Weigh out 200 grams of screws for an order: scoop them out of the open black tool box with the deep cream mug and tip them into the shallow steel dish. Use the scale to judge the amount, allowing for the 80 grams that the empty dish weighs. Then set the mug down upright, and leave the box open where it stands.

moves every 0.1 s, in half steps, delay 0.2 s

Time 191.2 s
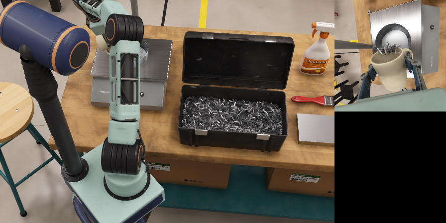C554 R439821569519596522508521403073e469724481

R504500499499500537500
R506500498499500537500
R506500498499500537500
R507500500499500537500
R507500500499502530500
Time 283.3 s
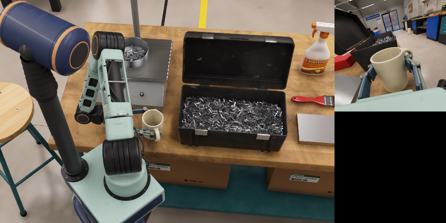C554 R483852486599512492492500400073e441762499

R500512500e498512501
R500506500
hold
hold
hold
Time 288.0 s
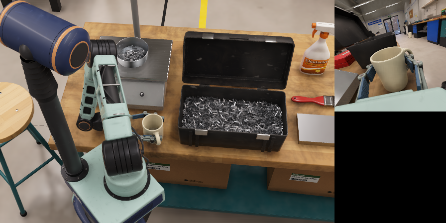C554 R483856486599510491491500400087e439766499

R485498503
R474496501
R465496503e465494488
R459496504e451490483
R458492503e460490484
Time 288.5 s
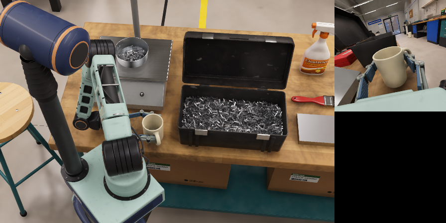C554 R478855487599510491491500400088e435765498

R456476504e468478483
R453460503e463462475
R451442503e466446470
R452432505e467440464
R463442504500500500500e470446465
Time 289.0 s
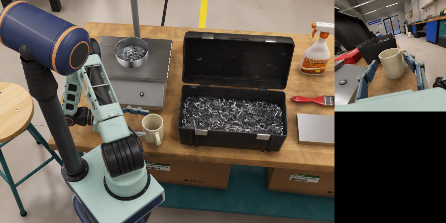C554 R465846488599511491491500400088e425756492

R477460502e480464475
R488480501
R496494501
hold
hold
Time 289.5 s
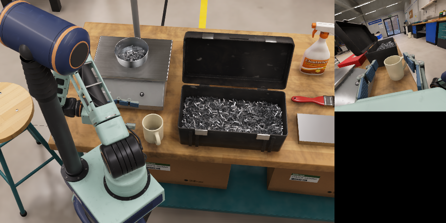C554 R459837489599511491491500400088e420748486

hold
hold
hold
hold
hold
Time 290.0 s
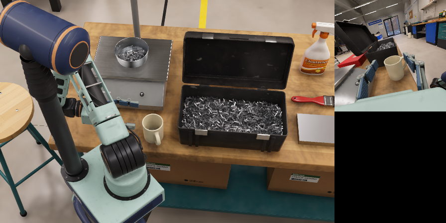C554 R459837489599511491491500400088e420748487

hold
hold
hold
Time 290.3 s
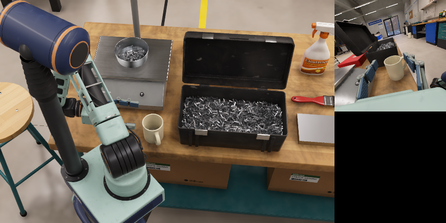C554 R459837489599511491491500400088e420748487

hold
hold
hold
hold
hold
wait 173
done
